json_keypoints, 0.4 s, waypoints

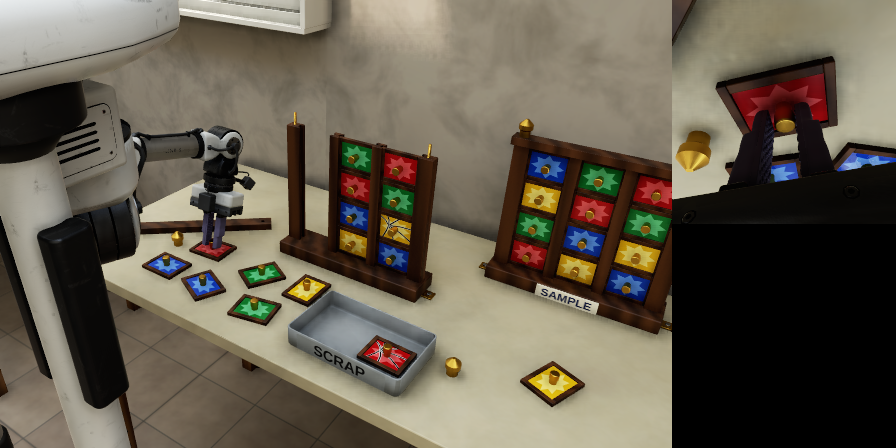R 698 274 25, -29 -2 -96, 6 -100 0, 19. Base. Camera -96 -553 697, 74 46 -49, 54 -84 2
{"arm": {"points": [733.6, 276.1, 139.2, 697.2, 293.4, 24.5, 699.6, 254.6, 24.5]}, "base": [0.0, 0.0, 0.000]}

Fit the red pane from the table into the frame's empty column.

{"arm": {"points": [733.6, 276.1, 142.3, 697.8, 284.1, 27.5, 699.1, 263.9, 27.5]}}
